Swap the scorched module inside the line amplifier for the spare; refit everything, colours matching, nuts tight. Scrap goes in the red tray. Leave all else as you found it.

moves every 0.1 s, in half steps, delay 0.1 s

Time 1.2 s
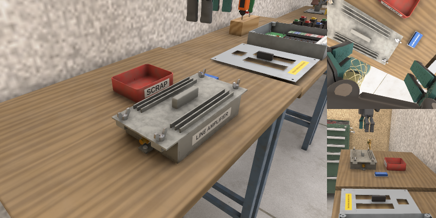C531 R527526394500600499550501586112e647470405

hold
R500504503500508500500
R500510506500520500460
R501522513500542500460
R501536521501568501460e502492493
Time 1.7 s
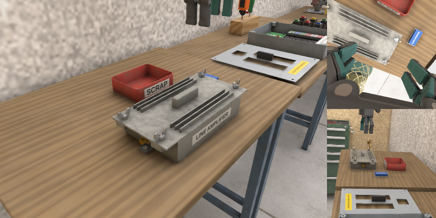C531 R527529396500600499565501576078e647468404

R500546527501584501460e500490492
R499552531500594500461e498486489
R499554531500596500500e492482486
R502558531500598500500e491480484
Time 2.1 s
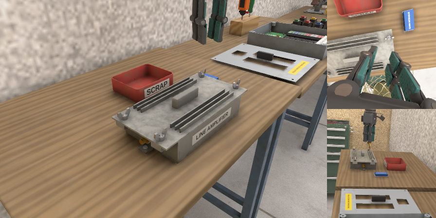C531 R527541402500600500598500517031e646466402

R502556531500598500500e488480481
R502552531501596501500e484480480
R500544527501584501500e482480481
R501532518500568500500e484482482
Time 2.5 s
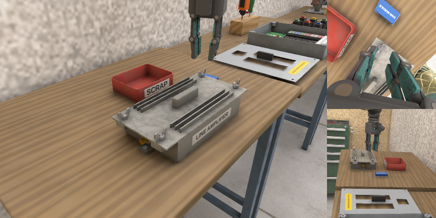C531 R527551408499600500590500455031e643462399

R501520513500544500500
R500508506500518500500
R500502500501504501500
hold
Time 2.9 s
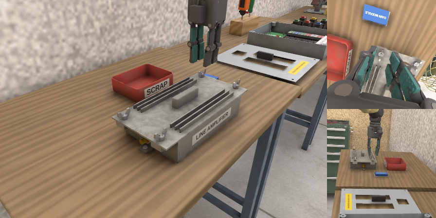C531 R527555411499600499574500433031e641460396

R499498499500500500500
hold
hold
R501506499
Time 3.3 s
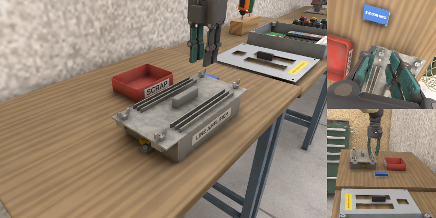C531 R527555411499600499574500433031e640460396

R499518499500498500500
R499526499
R499526499
R500520500e494508508
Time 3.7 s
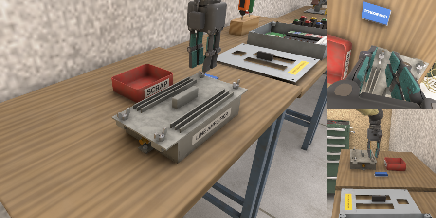C531 R527560411499600499574500433031e639460397

R500514500e497508508
R500510500
hold
R499500499
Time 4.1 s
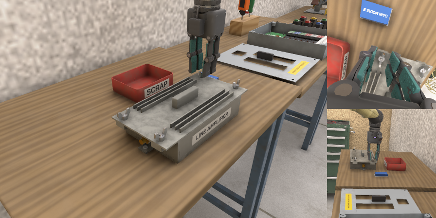C531 R527563411499600499574500433031e639462398

R499500499500498500470
hold
hold
hold
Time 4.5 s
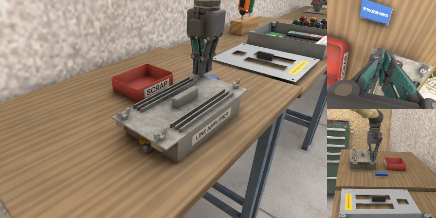C531 R527563411499600499575500434004e638462398

hold
hold
R500498500500480500500
R500498500500454500500e511522520
R500498500500428500500e516536532
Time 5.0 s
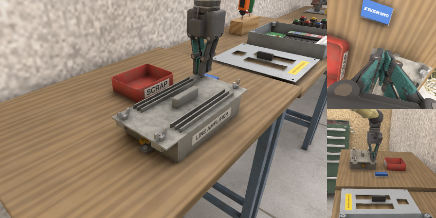C531 R527563411500600499582500442003e639464400

R500498500500408500500e517542536
R500498500500400500500e516544537
R499498499501398501500e517544536
R499498499501398501500
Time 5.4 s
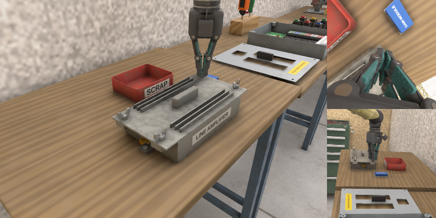C531 R527563411500600499600500508003e643473408

R499498499500398500500e510540529
R499498499500398500500
R500498500500398500500e510540526
R500498500500400500500
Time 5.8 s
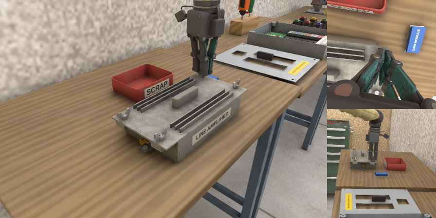C531 R527563411500600499565501576003e645482414

R500498500500400500500e508534520
R499498499500398500500
R499498499500396500500e505530517
R500498500500398500500
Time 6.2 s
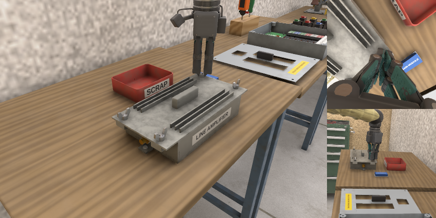C531 R527563411500600500494500600003e646489418

R500498500500398500500e505530514
R500498500500398500500
R500498500500400500500
R499498499500420500500e502520511
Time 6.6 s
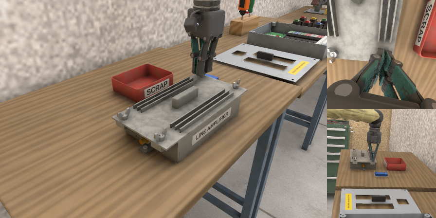C531 R527563411500600500426500567003e646494420

R499498499500446500532
R500496500500492500500
R500496497500536500500
R500496497500570500500e500484492
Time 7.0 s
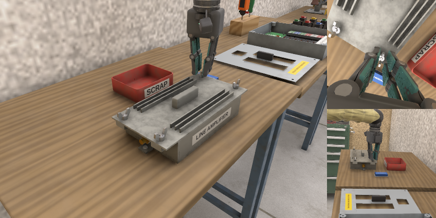C531 R527562411500600500412500548039e646495421

R499496499500592500500
R499498499500602500500e500476489
R500496497500602500500
R501498499500604500500e500474486
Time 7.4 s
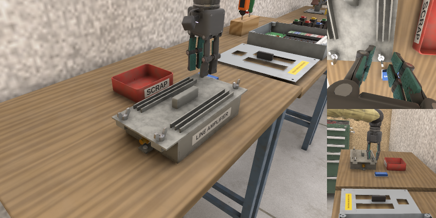C531 R527562411500600499463500593038e646489418

R500498500500602500500
R500500500500604500500e498470483
R499498499500604500500
R500500497500602500500e495468480
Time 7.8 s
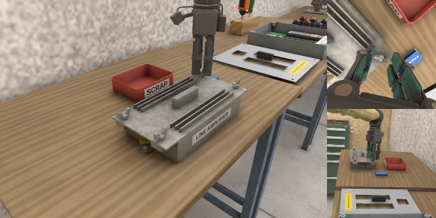C531 R527562411499600499531501595038e646485415

R499498499500602500500
R500498500500602500500e492464477
R500498500500602500500
R500502497500602500500e490462471
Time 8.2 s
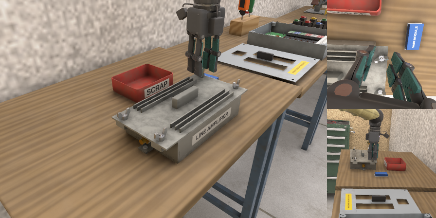C531 R527562411499600499593501537038e643474409

R500502497500598500462
R500502500501582499500e487468474
R500500500501554499500
R500500500500508500500
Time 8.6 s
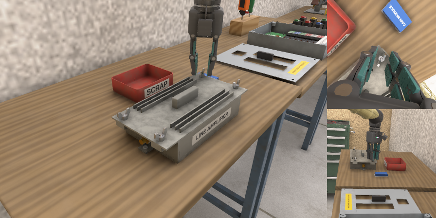C531 R527562411500600500596500472006e641468403

R500500500500464500500
R500500500500430500500e512534527
R500500500500408500500
R500500500500398500500e514544533
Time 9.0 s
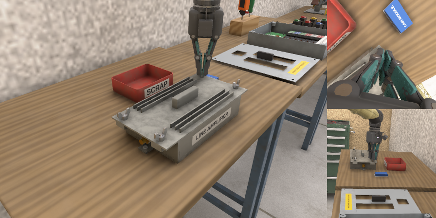C531 R527562411500600500600500504003e643473408

R499500499500396500500
R499500499500396500500e510542529
R499500499500396500500
R500500500499396501500e509538524
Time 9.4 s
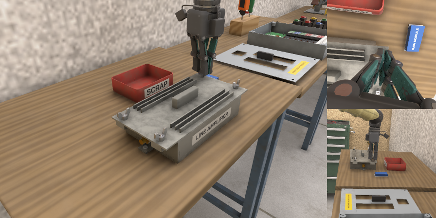C531 R527562411500600500568500573003e645482414

R500500500500396500500
R500500500500398500500e505534520
R499500499500396500500
R500500500500396500500e504532516
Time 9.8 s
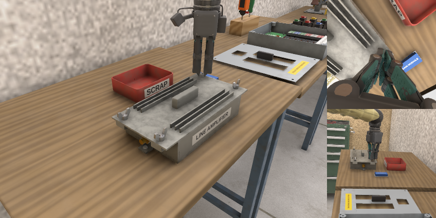C531 R527562411499600500496500600003e646489418

R499500499500398500500
R500500500500398500500e502528514
R500500500500400500500
R500500500500418500500
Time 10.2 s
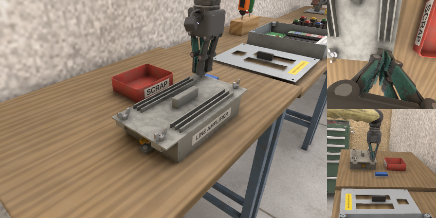C531 R527562411499600499427500568003e646494421

R499500499500442500500e501516507
R499500499500470500500
hold
R500500500500498500500
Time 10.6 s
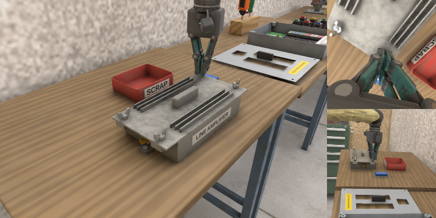C531 R527562411499600499407500537003e646496422

hold
hold
R500498500500522500532
R500498500500548500500
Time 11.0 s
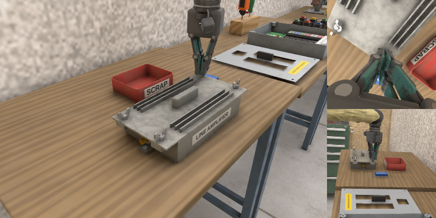C531 R527562411499600499408500539003e647496422

R500496497500574500500e500484492
R500494497500592500500
R499496499500602500500e498476489
R499496499500604500500
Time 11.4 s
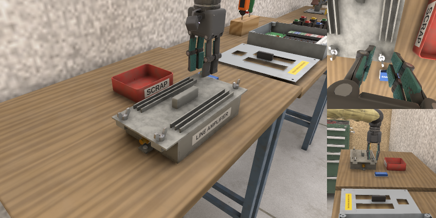C531 R527562411499600499446500584038e647493420

R499500499500602500500e498472486
R499498499500602500500
R501498499501602499500e496472484
R501498499500604500500
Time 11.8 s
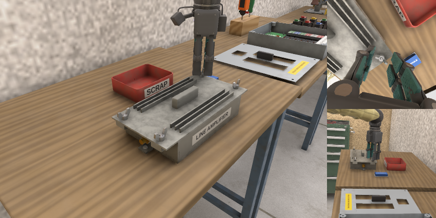C531 R527561411499600499521501598038e646486416

R500500497500602500500
R499498499500602500500e492464477
R499498499500602500500
R500500500500604500500e491464476
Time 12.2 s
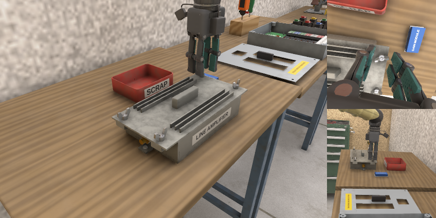C531 R527562411499600499589501546038e644477411

R500500500500604500500
R500502500500598500462e488462473
R500502497500582500500
R500502497500556500500
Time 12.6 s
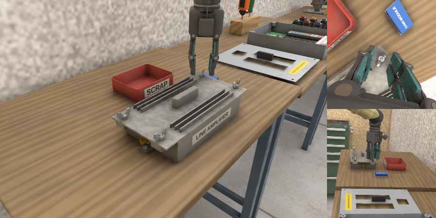C531 R527562411500600499598500483028e642471406

R500500500500510500500e499500499
R500500500500464500500e508522517
R500500500500428500500
R500500500500406500500e513542532
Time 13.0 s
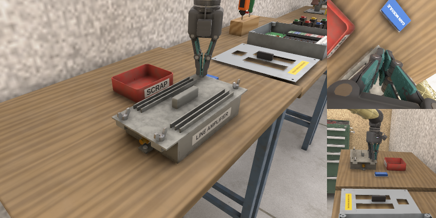C531 R527562411500600499600500495003e642471406

R500500500500398500500
R500500500500396500500e512544530
R499500499500394500500
R499500499500394500500e510540526
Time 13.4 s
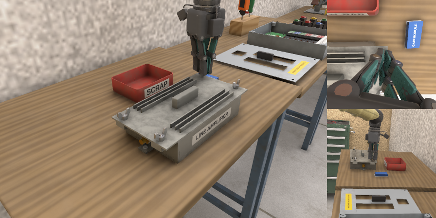C531 R527562411500600500575500566003e644480412

R499500499500394500500
R500500500500396500500e506536521
R500500500500398500500
R499498499500398500500e505532517
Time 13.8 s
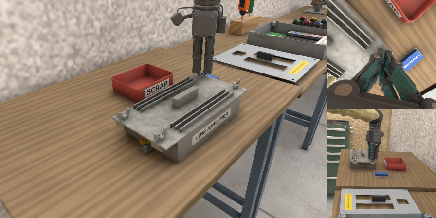C531 R527562411500600500506500600003e646487417

R499498499500396500500
R499498499500398500500
R499498499500396500500e502528514
R499498499500400500500
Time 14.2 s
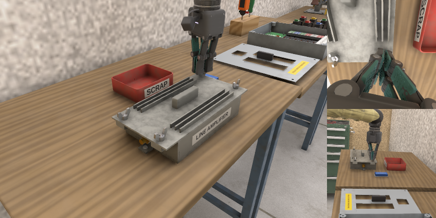C531 R527562411499600500434500575003e646493420

R499498499500418500500
R499498499500446500532
R499498499500490500500e501508504
R501498499500534500500
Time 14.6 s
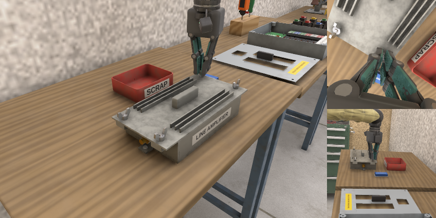C531 R527562411499600500410500544029e646496421

R501496499500572500500
R500494497500594500500e500478489
R499496499500600500500
R500498500500602500500e499474487
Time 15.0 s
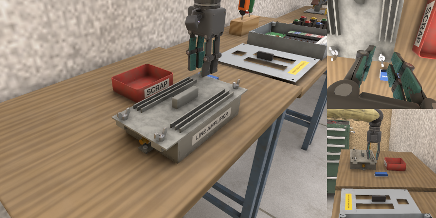C531 R527561411499600499454500589038e646491419

R500500500500602500500
R500500497500602500500e498472486
R500498497500604500500
R500498500500604500500e495470483
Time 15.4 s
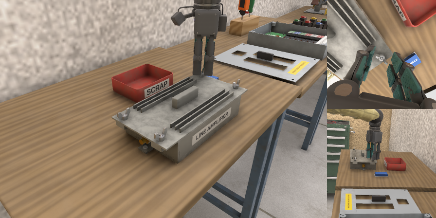C531 R527561411499600499531501595038e646485416

R500498500500602500500
R499498499500602500500e494466479
R500498497500602500500
R499500499500604500500e491464476
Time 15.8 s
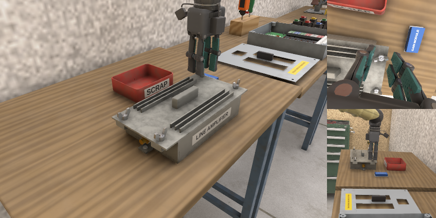C531 R527561411499600499589501546038e644477411

R500502500500604500500
R500502500500598500462e488462470
R500502497500580500500
R501502499500556500500e492478483
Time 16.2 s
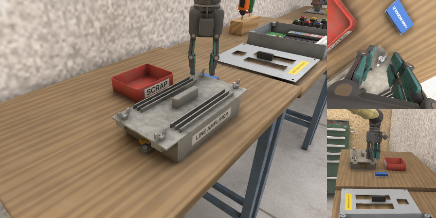C531 R527562411499600499597500476024e642469405

R500500500500510500500
R500500500500464500500e507518516
R500500500500428500500
R500500500500406500500e512542530
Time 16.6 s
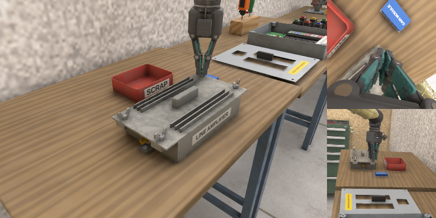C531 R527562411499600499599500486003e642470405

R500500500500398500500
R500500500500398500500e510542529
R500500500500396500500
R500500500500396500500e508538526
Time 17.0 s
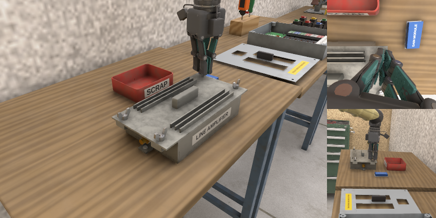C531 R527562411500600499575501566003e645480413

R499500499500396500500
R499500499500398500500e505536520
R499500499500398500500
R500498500500398500500e505532517
